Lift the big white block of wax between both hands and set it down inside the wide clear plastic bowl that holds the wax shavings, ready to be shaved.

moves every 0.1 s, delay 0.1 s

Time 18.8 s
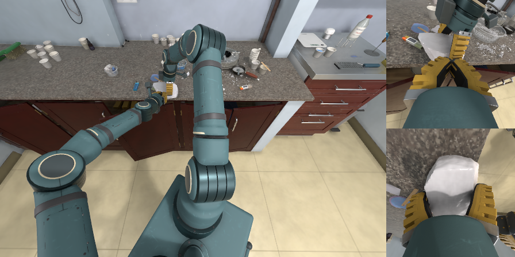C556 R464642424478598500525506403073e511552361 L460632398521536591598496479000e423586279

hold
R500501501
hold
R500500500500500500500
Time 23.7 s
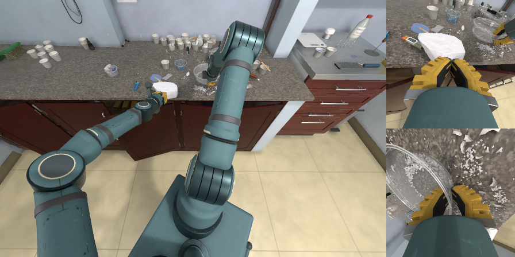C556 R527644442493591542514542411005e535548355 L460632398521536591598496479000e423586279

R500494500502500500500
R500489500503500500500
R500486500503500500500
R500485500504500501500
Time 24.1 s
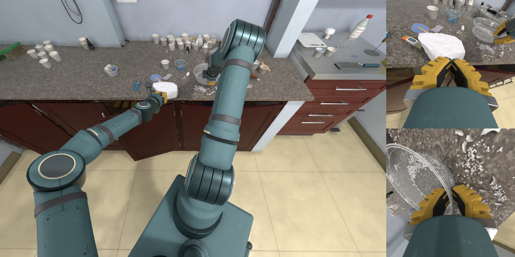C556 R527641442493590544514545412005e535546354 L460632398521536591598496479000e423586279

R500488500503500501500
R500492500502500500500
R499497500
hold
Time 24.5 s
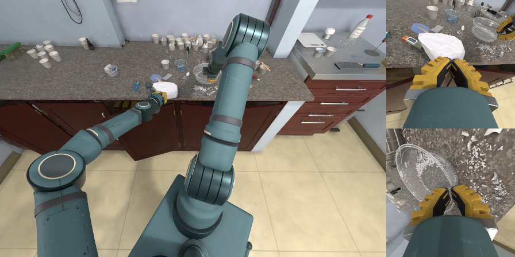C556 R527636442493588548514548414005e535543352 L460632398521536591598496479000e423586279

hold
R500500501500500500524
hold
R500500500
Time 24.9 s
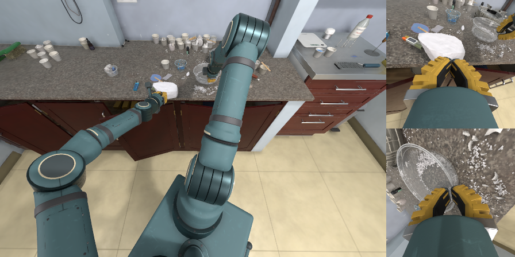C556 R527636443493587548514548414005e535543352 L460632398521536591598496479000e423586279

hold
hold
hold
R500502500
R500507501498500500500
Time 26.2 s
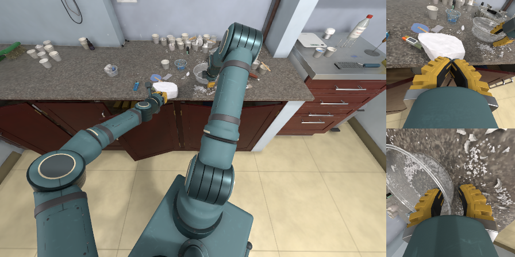C556 R527644444493591542514542411031e534549356 L460632398521536591598496479000e423586279

R500500500500500500469
hold
hold
hold
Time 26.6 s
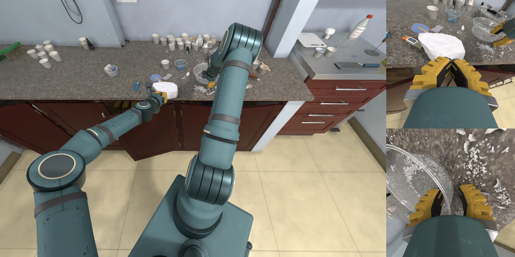C556 R527644444493591542514542410017e534549356 L460632398521536591598496479000e423586279

hold
hold
hold
R500499500
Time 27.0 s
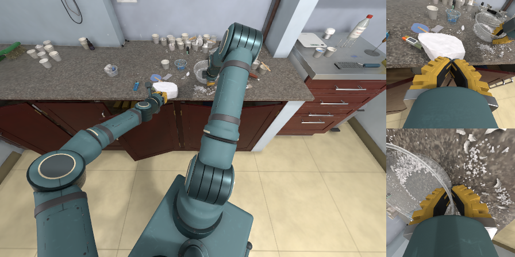C556 R527644444493591542514542410001e534549356 L460632398521536591598496479000e423586279

R500498500501500500500
R500494500502500500500
R500489500503500501500
R500486500504500501500
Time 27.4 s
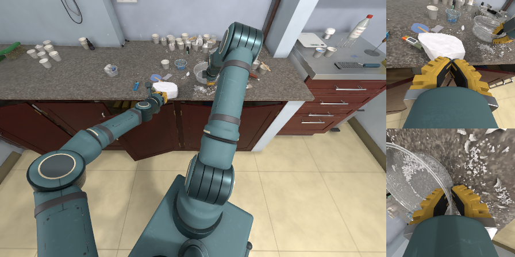C556 R527643444493590543514544411001e535547355 L460632398521536591598496479000e423586279

R500485500504500501500
R500488500503500500500
R500492500502500500500
hold
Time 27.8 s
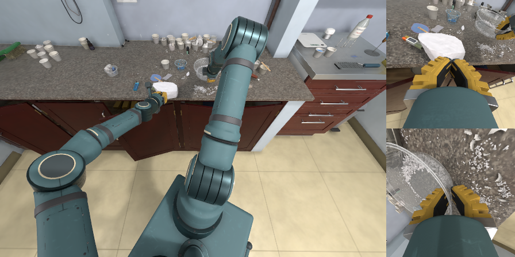C556 R527638444493588547514548413001e535545353 L460632398521536591598496479000e423586279

hold
R500500500
hold
hold
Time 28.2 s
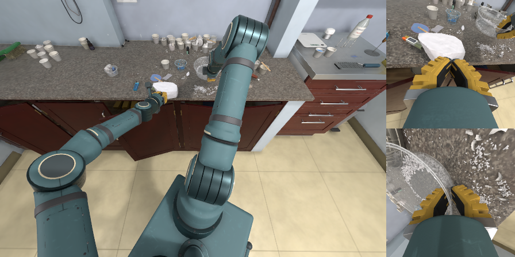C556 R527637444493587548514548414001e535544352 L460632398521536591598496479000e423586279

R498499496
R494499491499500500500
R489498483498500500500
R485498475496500499500
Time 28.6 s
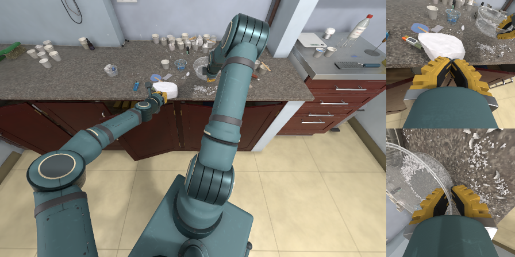C556 R526637442492588548514548413001e534543352 L460632398521536591598496479000e423586279

R482497469495500499500
R479497466495500499500
R478498464495500499500
R478499463494500499500
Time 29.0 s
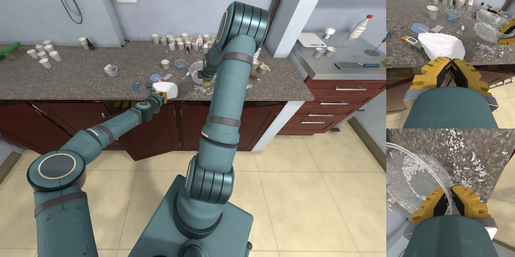C556 R519635430494590542514543411001e529535347 L460632398521536591598496479000e423586279

R478501463494500500500
R478502464496500500500
R480506468497499500500
R485511476
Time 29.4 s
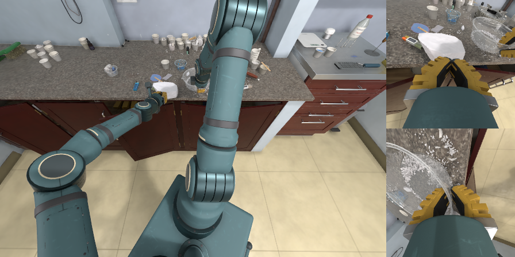C556 R510636415494593536514537408001e524528341 L460632398521536591598496479000e423586279

R492515486
R496516493
R498513497
R499510499
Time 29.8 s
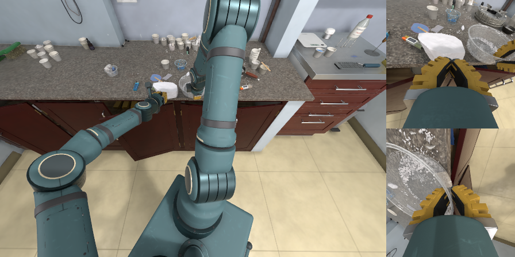C556 R506641408494594534515535408001e520528341 L460632398521536591598496479000e423586279

R499507500
R500504500
hold
hold
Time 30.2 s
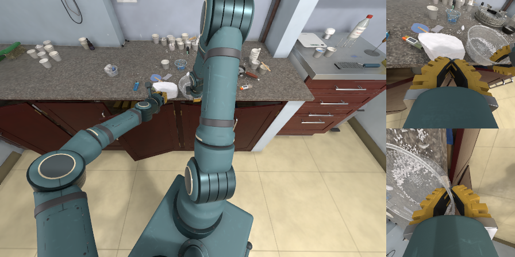C556 R505644407494594535515535408001e519529343 L460632398521536591598496479000e423586279

hold
hold
R500500500496501499500
R500500500493501498500
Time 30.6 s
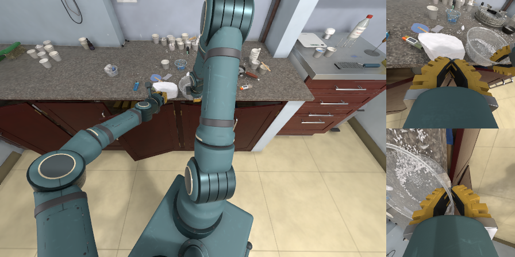C556 R505644407494594535515535408001e519529343 L460632398521536591598496479000e423586279

R500500500494500499500
R500500500496499500525
hold
hold
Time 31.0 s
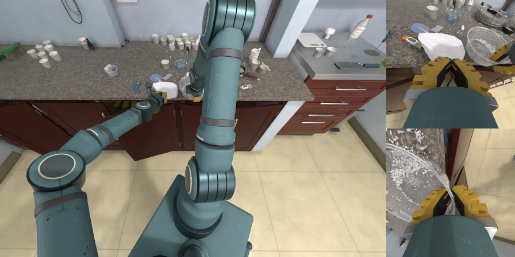C556 R505644407496596527516527405001e521531344 L460632398521536591598496479000e423586279

hold
hold
hold
R500498500
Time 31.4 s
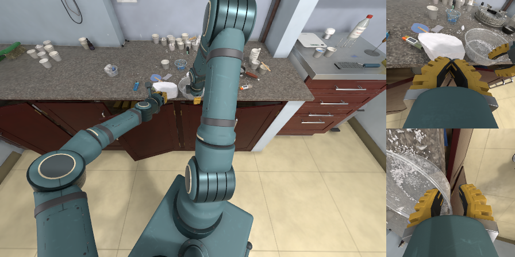C556 R505644407496596527516527405033e521531344 L460632398521536591598496479000e423586279

R500492498
R500484495
R500475493500497501500
R499470495501492502500
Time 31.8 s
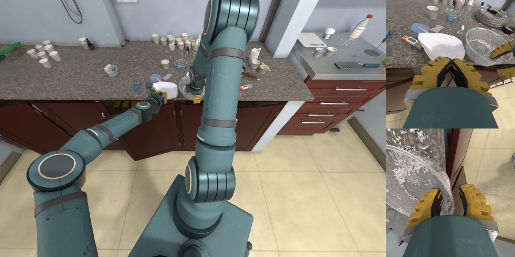C556 R505641406495596527516527405033e521528341 L460632398521536591598496479000e423586279

R491468504502483505500
R482472513502476507467
R474481524503472508500
R471492530503471508500
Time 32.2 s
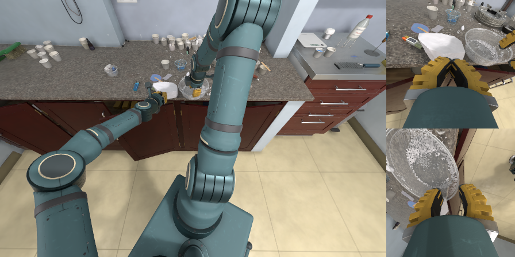C556 R502628408484595527534531411033e527524336 L460632398521536591598496479000e423586279

R469497534503471508500
R469498534503472508500
R469498533503471509500
R469498534504471509500
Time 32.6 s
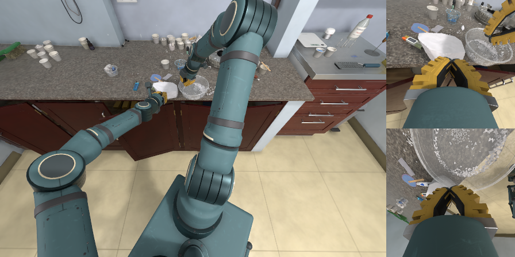C556 R489626420464591519562539432000e532534345 L460632398521536591598496479000e423586279

R469498533504472509500
R468498531503472508500
R466501529503472508500
R464504525504472508500
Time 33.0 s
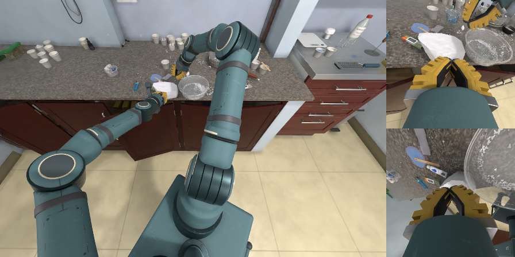C556 R476625434448585504579550464000e532552359 L460632398521536591598496479000e423586279

R465507516503475507500
R470508507503480506500
R477507502502485505500
R485505500501490503500
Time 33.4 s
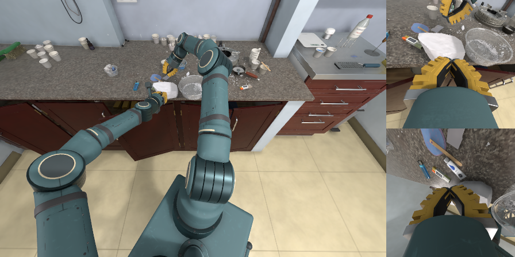C556 R462627441441580487581559495000e520573369 L460632398521536591598496479000e423586279

R492503499501495502500
R496502499501498501500
hold
hold
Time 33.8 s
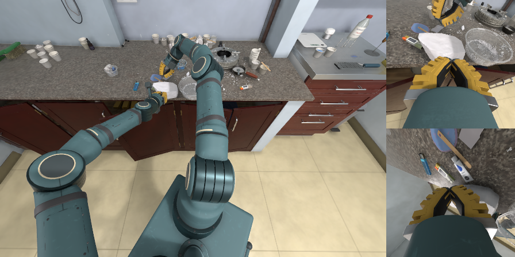C556 R458629441440578482579562504000e515579370 L460632398521536591598496479000e423586279

hold
hold
hold
hold
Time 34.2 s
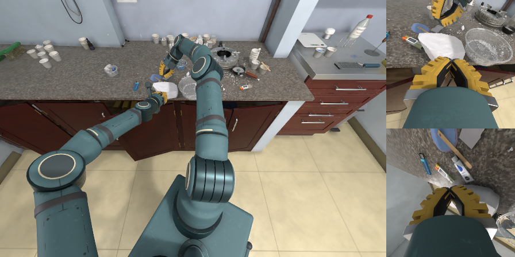C556 R458629440440578482579562504000e515579370 L460632398521536591598496479000e423586279

hold
hold
hold
hold
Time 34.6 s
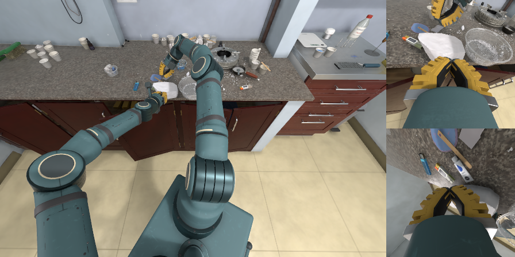C556 R458629440440578482579562504000e515579370 L460632398521536591598496479000e423586279

R500506500 L502503505500499500500
R500512499500499500500 L504506511501497500500
R500519497 L507509518501496500500
R500521496 L506510521501495501500
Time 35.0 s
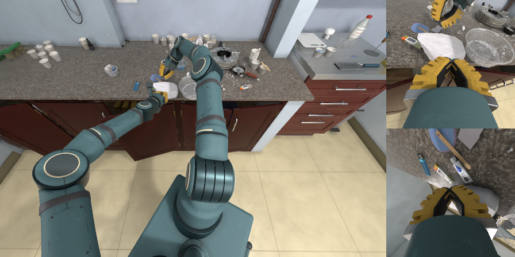C556 R458631440440578482579562504000e515580371 L461633400520535591598496481000e425588280

R500518495e507507502 L505507519
R500514495e508506502 L504505516
R499509494499499500500 L502503512500499500500
R499505495 L501501507
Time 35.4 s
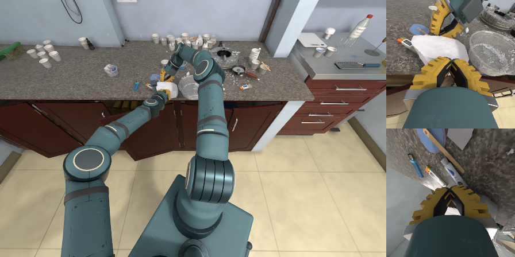C556 R457639438440578482579562505000e518582371 L463636408515535592599496485000e435592285

R500502495500500500500 L500501505
R500499494 L500501504
R499499492 L501501505
R497498489 L501501506
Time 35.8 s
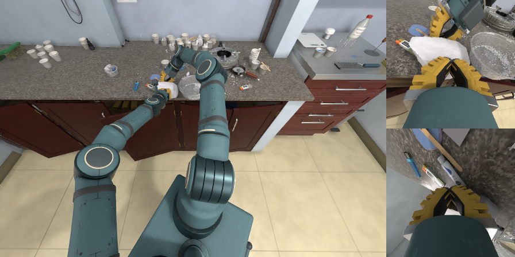C556 R458640437440578482579562505000e520581370 L463637410514535593599497486000e438593287

R497498488 L501501507
R496499488 L501501508
hold
hold
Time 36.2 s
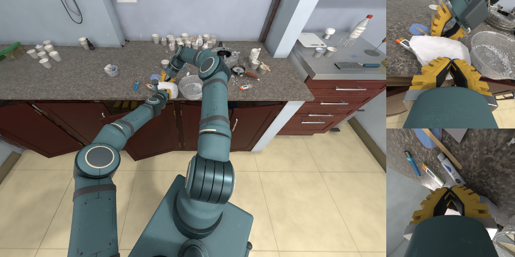C556 R458639436440578484579561506000e522579370 L464637410513536592599497487000e439592287

hold
R495499489 L500499509
R495497490 L500497509
R495492491 L500491508
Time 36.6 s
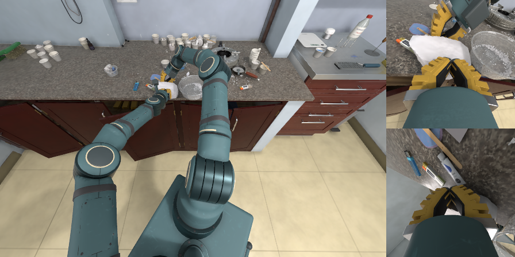C556 R458639436440578484579561506000e522579370 L464637410513536592599497487000e439591287

R495487491 L501485508
R495484491 L502482508
R495485491 L502484508
R495489491 L502488508
